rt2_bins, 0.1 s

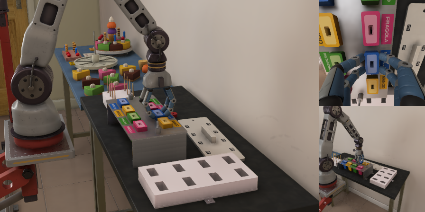R 677 -58 113, 1 0 -100, 100 0 1, 30, tips 18 -23 146, 18 23 147, -18 23 147, -18 -22 147. Camera 222 -1509 698, 28 89 -35, 95 -31 -1

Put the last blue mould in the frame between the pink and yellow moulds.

0 128 128 128 128 128 128 189 128 127 128 128 128 128 128 128 128 128 127 128
